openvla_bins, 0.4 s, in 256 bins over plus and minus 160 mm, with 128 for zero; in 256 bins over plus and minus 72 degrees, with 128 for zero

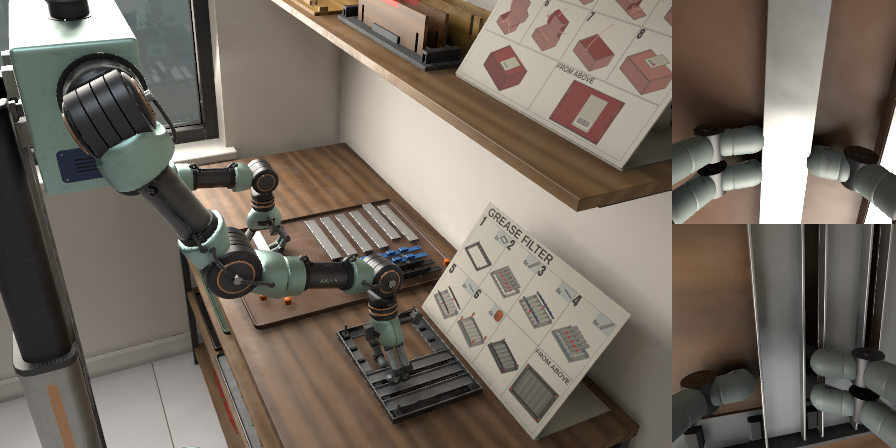R 113 316 1315, 11 92 38, 41 30 -86, 33, tips 0 -26 129, 12 24 131, -12 23 129. L -189 80 1681, -2 84 53, -92 20 -35, 23, tips 0 21 129, 12 -19 130, -12 -19 130. Base. Camera 974, 2 -85 -53

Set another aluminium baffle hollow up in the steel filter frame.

128 104 113 128 128 128 67 128 128 128 128 128 128 128 128 128 128 127 127 128 128 128 18 128 128 128 128 128 128 128 128 128 128 128 128
